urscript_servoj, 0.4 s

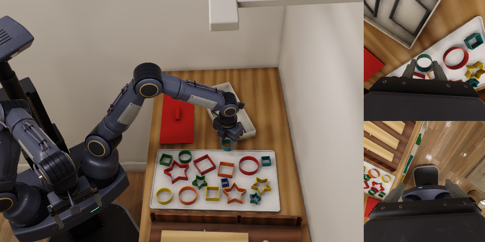R joints 92 -49 94 77 29 98 8, 377 6 311, 0 0 -100, 0 -100 0, 110. L joints 39 21 -29 85 2 58 39, 268 623 73, 0 0 -100, 97 25 0, 45. Torso joints 502. Base. Camera 1091 2 1358, -60 31 -74, 53 84 -8
servoj([1.6090, -0.8564, 1.6460, 1.3469, 0.5092, 1.7175, 0.1394]) # right
rq_move(0) # right
servoj([0.6732, 0.3685, -0.5088, 1.4863, 0.0314, 1.0056, 0.6824]) # left
rq_move(151) # left
set_torso([0.502])
set_base([0.000, 0.000, 0.0000])

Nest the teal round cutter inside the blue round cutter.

servoj([1.6102, -0.8567, 1.6467, 1.3460, 0.5096, 1.7175, 0.1392]) # right
servoj([0.9009, 0.3664, -0.5169, 1.4154, 0.1221, 1.0570, 0.3865]) # left
rq_move(163) # left
set_base([0.000, 0.000, -0.0004])
